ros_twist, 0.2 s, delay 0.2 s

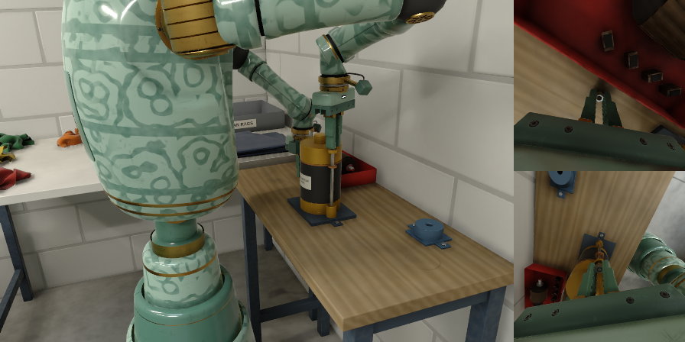R 374 -67 982, 0 -1 -100, -87 -49 1, 12. L 432 223 795, -1 0 -100, 32 -95 0, 12. Base. Camera -77 -857 1243, 29 89 -34, 94 -33 -4

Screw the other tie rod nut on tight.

right_twist: {linear: {x: -0.002, y: -0.001, z: 0.000}, angular: {x: 0.01, y: -0.03, z: -2.22}}
right_gripper: {position: 0.000}
left_twist: {linear: {x: 0.000, y: 0.000, z: 0.000}, angular: {x: 0.00, y: 0.00, z: 0.00}}
left_gripper: {position: 0.000}
cmd_vel: {linear: {x: 0.000, y: 0.000}, angular: {z: 0.00}}
